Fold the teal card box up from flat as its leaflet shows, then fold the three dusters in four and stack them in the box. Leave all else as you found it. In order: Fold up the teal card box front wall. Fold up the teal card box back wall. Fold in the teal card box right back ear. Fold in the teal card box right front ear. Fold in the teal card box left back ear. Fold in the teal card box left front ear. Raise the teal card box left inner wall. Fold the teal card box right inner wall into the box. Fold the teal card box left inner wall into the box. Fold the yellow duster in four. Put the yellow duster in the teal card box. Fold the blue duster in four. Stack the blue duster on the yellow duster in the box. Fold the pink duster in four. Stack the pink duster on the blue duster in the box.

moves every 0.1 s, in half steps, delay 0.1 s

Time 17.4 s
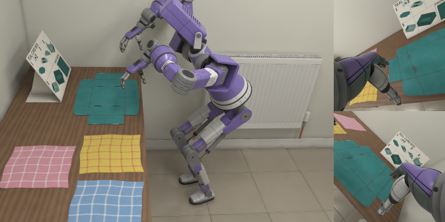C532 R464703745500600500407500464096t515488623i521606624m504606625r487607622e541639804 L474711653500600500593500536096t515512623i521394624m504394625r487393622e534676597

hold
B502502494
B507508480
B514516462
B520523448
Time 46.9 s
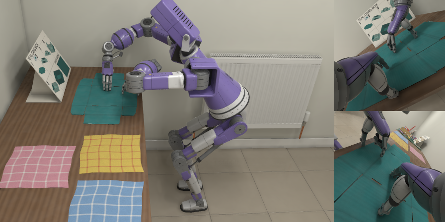C532 R432753723498600497508497400096t515488622i521606624m504606625r487607622e486682785 L466752698486599499599514510048t515496624i515410626m506456574r490460566e478696628

L500508500
L497506500
L496506499
L493506500
L493504500t500498500
L493504500
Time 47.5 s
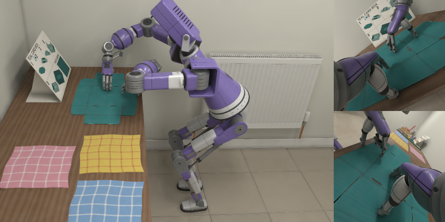C532 R432753723498600497508497400096t515488622i521606624m504606625r487607622e486682785 L466752698487599499599513509050t515497624i515410626m506456574r490460566e478696628

L491504498
Rm504495502
L493506500t501495501
hold
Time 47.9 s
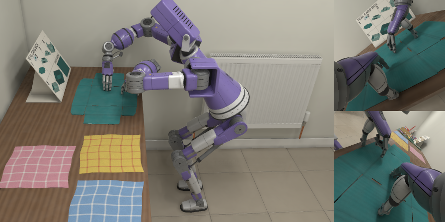C532 R432753723498600497508497400096t515488622i521606624m504607625r487607622e486682785 L465752698487599499599513509051t515499624i515410626m506456574r490460566e478696628

hold
Lt502493501
Rm503495502 Lt502492501
hold
L496506499t502491501
Lt503491501
hold
Lt503490501
hold
Lt503490501
Lt503490501
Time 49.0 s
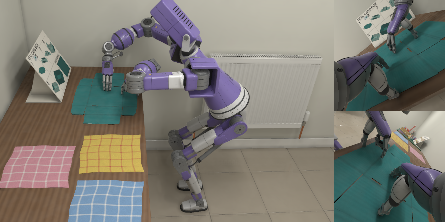C532 R432753723498600497508497400096t515488622i521606624m504606625r487607622e486682785 L465752698487599499599513509049t516497625i515410626m506456574r490460566e478696628

Rt500505501
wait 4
Lt502493501
Lt503494500
Rm502495501
hold
hold
hold
Lt502495501
hold
hold
hold
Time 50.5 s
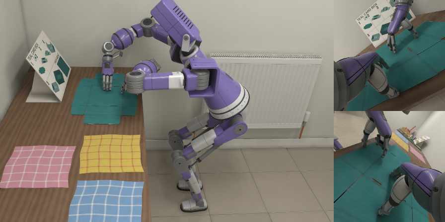C532 R432753723498600497509497400096t515488622i521606624m504607625r487607622e486682785 L465751698487599499599513509049t516496625i515410626m506456574r490460566e478696628

Rm503495502
Rt501505501
Lt502496500
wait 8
Lt502496500
hold
hold
Lt502497501
hold
hold
L500502500499500504500t500496498i500504494
L503498500498500509500t500491490i501510485
L509496502498500519500t500488484i501511483
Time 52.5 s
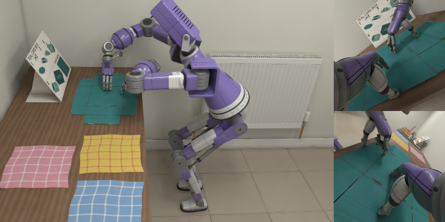C532 R432753723498600497509497400096t515488622i521606624m504607625r487607622e486682785 L465751697486599499599514509046t516496623i515414622m506456574r490460566e478696628

L514494501497500528500t501489495i501506495
L519500502497498530500t500489506i500502509m500500498r500500498
L525506504497500528500t501484503i502513495m500500497r500500497e497504550
L522508504497500520500t499504495i500498495m500500501r500500501e497484550
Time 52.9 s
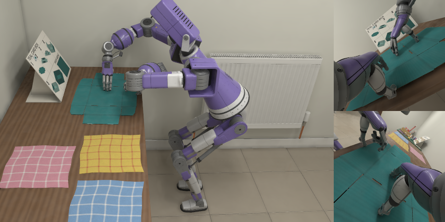C532 R432753723498600497509497400096t515489622i521606624m505606625r487607622e486682785 L468751698468595497594532509030t516484620i516423617m506456573r490460565e478697633

Rm501495501 L514506501499500514500t499506490i500494493m500500502r500500502e499468544
L506504499500500507500t499507491i499494498e500472527
Lt500499493
Rm501495502 Lt500499499i500501499
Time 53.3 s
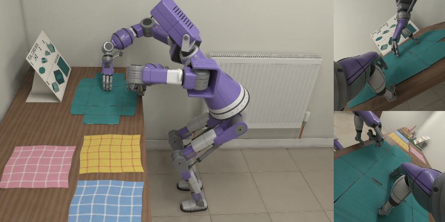C532 R433753723498600497509497400096t515488622i521606624m504606625r487607622e486682785 L471751698459591496591541508030t516485608i516423608m506456574r490460566e477692642

Lt500491498i501508497m500500498r500500498
Lt500499499i500500499m500500499r500500499
Lt500498499i500503500
Lt500503499i499496501m500500501r500500501 B499500500
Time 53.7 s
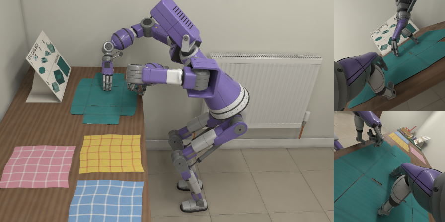C532 R433753723498600497509497400096t515489622i521606624m504606625r487607622e486682785 L471751698459591496591541508025t516481607i516426607m506456573r490460565e477692642

B491500500
B478500500
Rt503504501 B467500500
L506498499499500502500 B465500500
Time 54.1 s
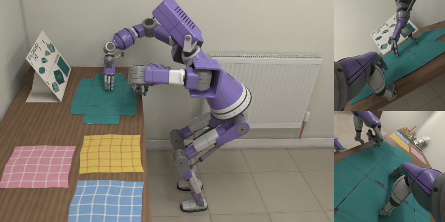C532 R439753723498600497509497400096t510490622i521606624m503607625r487607622e494682786 L478752698459591496591541509027t516482606i516424607m506456574r490460566e485692642

Rt508503502 B475500500
Rm504494502
Rt507503501
Rt508503501
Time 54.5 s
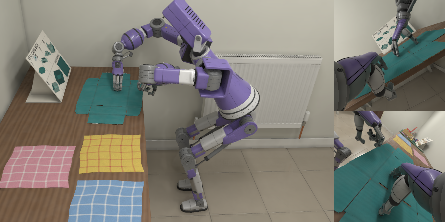C532 R447753724498600497509497400096t515489623i521606624m505606625r487607622e500682786 L485751699459591496591542508028t516482606i516424607m506456574r490460566e491692643

Rt505503501
hold
Rt504502500m500495501
Rm499495501
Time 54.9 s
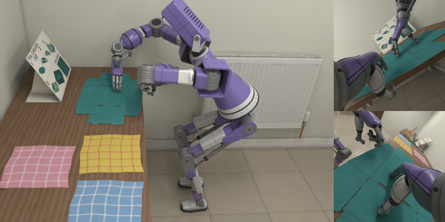C532 R446753724498600497510497401096t516489623i521606624m506606625r487607622e500682786 L485752699459591496591541508028t516482606i516424607m506456574r490460566e491692643

hold
Rt505503501m498495502
hold
R497502500500500500500t504503501
Rm498496502
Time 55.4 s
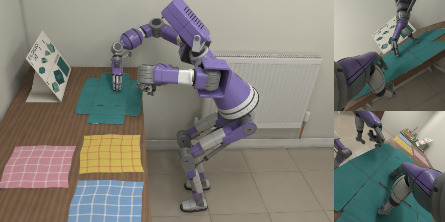C532 R447753724498600497510497401096t516489622i521606624m505606625r487607622e500682786 L485751699459591496591541508028t516482606i516424607m506456574r490460566e491692643

hold
Rt500501500m499500500
Rt499501500
R500502500t498501500m499501499
R497494500m499502499
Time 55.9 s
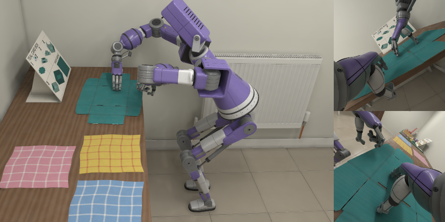C532 R446753724498600497510497401096t519491623i521606624m504603626r487607622e500682786 L485752699459591496591541508028t516482606i516424607m506456574r490460566e491692643

R493486500t497501500m499502499
R480486497t497498500m500502499
R465494496t498497500e481516478
R456500495t499497500m501501500e474522471
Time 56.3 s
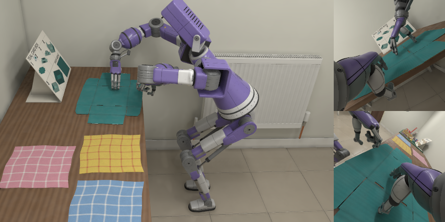C532 R442750724498600497510497401096t515489623i521606624m503606625r487607622e498683784 L485752699459591496591541508028t516482606i516424607m506456574r490460566e491692643

R455502496e472522467
R454498495e476518465
R458502496e480522467
R470510497e484522475
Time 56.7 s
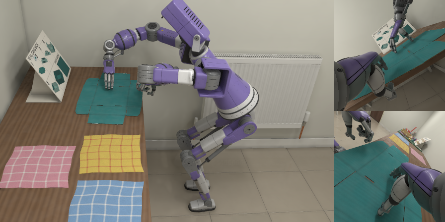C532 R434750723499600497510497401096t515488623i521606624m504606625r487607622e494686778 L485751699459591496591541508028t516482606i516424607m506456574r490460566e491692643

R484516498
R493510500
hold
hold
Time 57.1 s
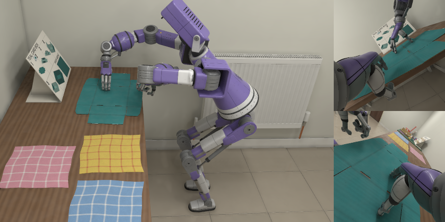C532 R431752722498600497510497401096t515488623i521606624m504606625r487607622e491689774 L485752699459591496591541508028t516482606i516424607m506456574r490460566e491692643

hold
R500506500
R500512500
R500518500
R500524500
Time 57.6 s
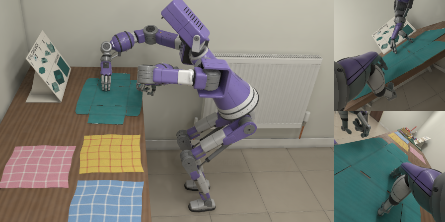C532 R431753722498600497510497401096t515487623i521606624m504606625r487607622e491690774 L485752699459591496591541508028t516482606i516424607m506456574r490460566e491692643

R502526501
hold
R505524504m499501501
R508524503t500503501m499502501
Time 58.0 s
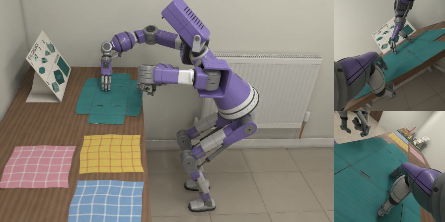C532 R431753722497600496510497401096t515486622i521606624m505605625r487607622e491690774 L485751699459591496591541508028t516482606i516424607m506456574r490460566e491692643

R512524504502498497500
R515524504t502503501
R518524503502496497500t503503501
R519524504t505504501
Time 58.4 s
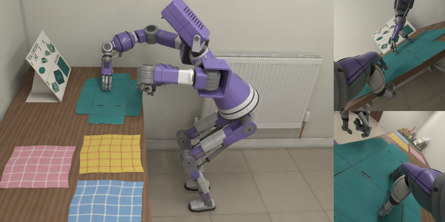C532 R432753722497600496510496401096t511486622i521606624m501606625r487607622e492690777 L485752699459591496591541508028t516482606i516424607m506456574r490460566e491692643

R519524504502496497500t507504502
R519524504t510505502m504499502
R519524504t511505502
R519524504501498496500t512506502m504496502
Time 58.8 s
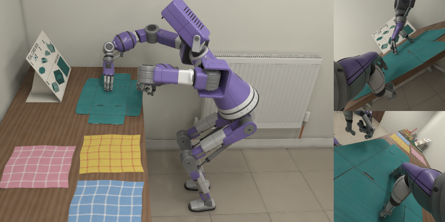C532 R434753722497600496512497401096t510486622i521606624m502610625r487607622e494689779 L485752699459591496591541508028t516482606i516424607m506456574r490460566e491692643

R519524504t512507503m504495502
R519524504501498496500t512508503m504493502
R519524504501498496500t512507502
R521524506m502492501
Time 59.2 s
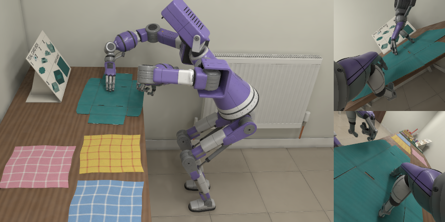C532 R437753723497600496513497401096t514486622i521606624m505610625r487607622e495689780 L485752699459591496591541508028t516482606i516424607m506456574r490460566e491692643

R516524505502498497500t510506501m501492501
Rt509506501m501492501
R508524503501500496500m501492502
Rm501491502
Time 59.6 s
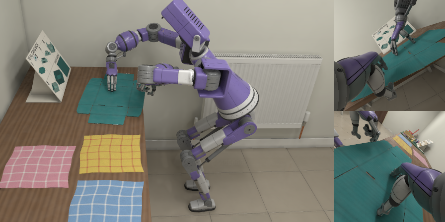C532 R438753723497600497514497401096t517487622i521606624m505609625r487607622e495688781 L485752699459591496591541508028t516482606i516424607m506456574r490460566e491692643

hold
Rt507505501m501490502
Rt506505502
Rm501489502
Rt505506502
Rt505506501m501490502
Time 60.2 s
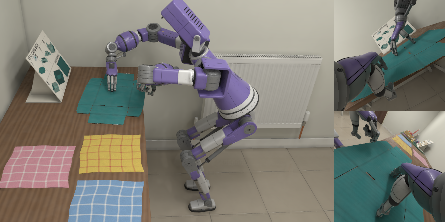C532 R439753722497600496514497401096t517485622i521606624m504607625r487607622e495688781 L485752699459591496591541508028t516482606i516424607m506456574r490460566e491692643

R505524506m501490502 L497506500
Rt505506501m501489502 L497512500
Rt506505501 L494520501
Rt506505501 L492524501
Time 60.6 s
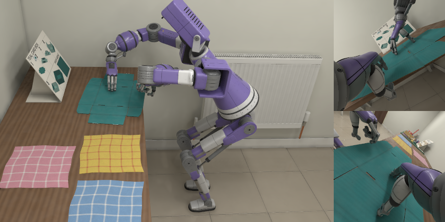C532 R439753723497600496514497401096t516486622i521606624m504608625r487607622e495688781 L485753699459591496591541508028t516482606i516424607m506456574r490460566e491693643

Rt505506502 L490526500
Rt504506502m500488502 L487526500
L481520498
L477512498e500494493
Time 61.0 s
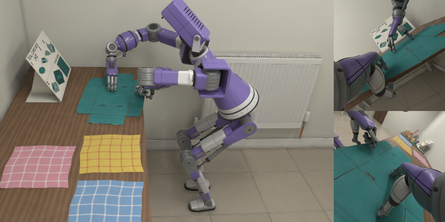C532 R439753722497600496514497401096t516485622i521606624m504607625r487607622e495688781 L482759699459591496591541508028t516482606i516424607m506456574r490460566e491696643

Rt504506501 L478506499
Rt503506501 L483502500
Rm501488502
Rt505506501
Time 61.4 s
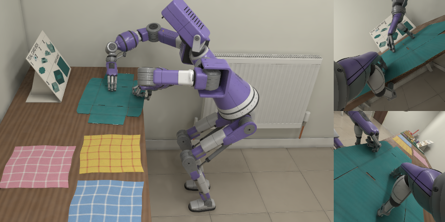C532 R439753723497600496514497401096t516486622i521606624m504607625r487607622e495688781 L479759698459591496591541508028t516482606i516424607m506456574r490460566e491695642

Rt504505501
Rt503505501
hold
Rm501488503 L497498500
L497494500
Rt502506501m501487503 L497490500
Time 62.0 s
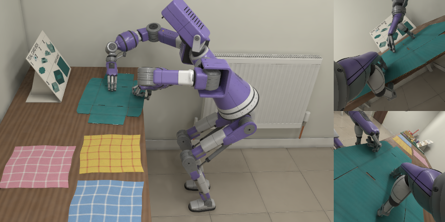C532 R439753723497600496514496401096t516486622i521606624m504607625r487607622e495688781 L479759698459591496591541508028t516482606i516424607m506456574r490460566e491694641

L497488500
L497486500
Rm501487502 L496484499
L493486500
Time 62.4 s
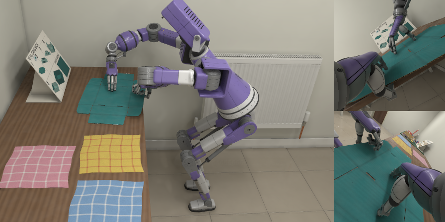C532 R439753723497600496514496401096t516486622i521606624m504607626r487607622e495688781 L478756698459591496591541508028t516483606i516424607m506456574r490460566e491693641

L490488500
Rm501487501 L487490500
L488494499t500499500
L491496498
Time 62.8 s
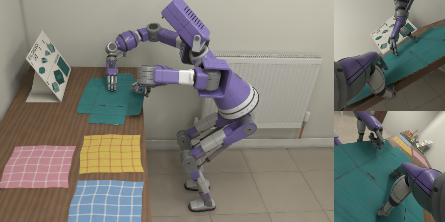C532 R439753723497600496514496401096t516486622i521606624m504606625r487607622e495688781 L477754698459591496591542508029t516483607i516424607m506456574r490460566e491692639

L494498501
Lt500498499
Rm501489502
hold
Rt502505501 L497498500t500498498
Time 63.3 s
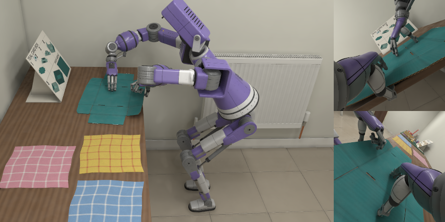C532 R439753723497600496514497401096t516486622i521606624m504605625r487607622e495688781 L476753698459591496591542508028t516483607i516424607m506456574r490460566e491691639

Rm501490502 L493496500e500486497
L492490501
L490484503
L492482501
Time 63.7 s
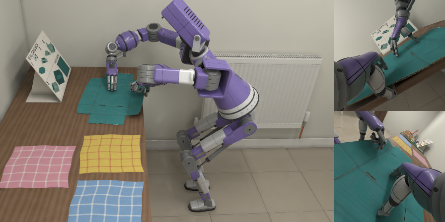C532 R439753723497600496514497401096t516487622i521606624m504605625r487607622e495688781 L476752698459591496591542508028t516482606i516424607m506456574r490460566e491689639

Rm501491502 L493486500
L493492500t499499499
L494496501
hold
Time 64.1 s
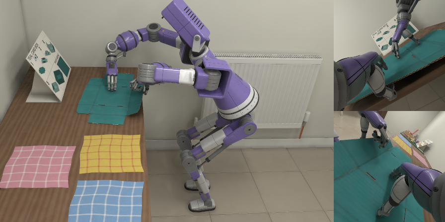C532 R439753723497600496514497401096t516487622i521606624m504605625r487607622e495688781 L475750698459591496591542508028t516482606i516424607m506456574r490460566e491688638

hold
Rm500492502 L496496499
L493492500
L491488498
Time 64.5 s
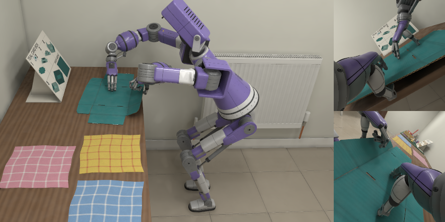C532 R439753723497600496514496401096t516487622i521606624m504605625r487607622e495688781 L474749698459591496591542508027t516482606i516424607m506456574r490460566e491688638

L490484500
L488482499
Rm501493502 L488484499
L490488500
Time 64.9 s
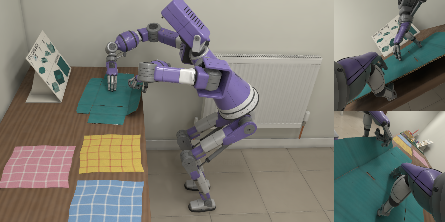C532 R439753723497600496514497401096t516487622i521606624m504606626r487607622e495688781 L473746698458591496590542508028t516482607i516424607m506456574r490460566e492686636

L493490500
R505524504m501493501
hold
L497498500
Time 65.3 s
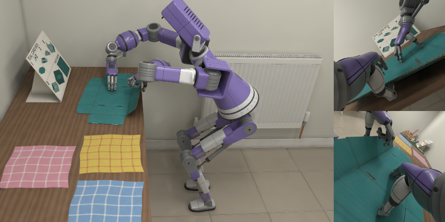C532 R439753723497600496514497401096t516487622i521606624m504606625r487607622e496688781 L472745698459591496591542508028t516482607i516424607m506456574r490460566e492685636

hold
hold
L496496499
Rm501494502 L493492500
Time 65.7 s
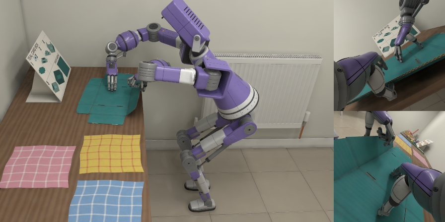C532 R439753723497600496514497401096t516487622i521606624m504606625r487607622e496688781 L472745698458591496590542508028t516482607i516424607m506456574r490460566e492685635

L488488499500500497500
L483484500e503482490
L478484499501500498500e504480491
L477486498
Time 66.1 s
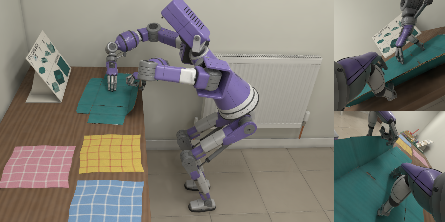C532 R439753723497600496514497401096t515487622i521606624m504606626r487607622e496688781 L469742698459591496591541508028t516482607i516424607m506456574r490460566e492682634

L475488496
Rm501494501 L472490497t499500498
L472492497
L472492497
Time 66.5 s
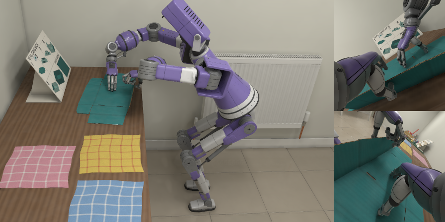C532 R439753723497600496514497401096t515487622i521606624m504606625r487607622e496688781 L464740697459591496591541508027t516482606i516424607m506456574r490460566e493681632

Rm502494501 L472494497t499500499
L470498497
L470500497
L472502497e502494491
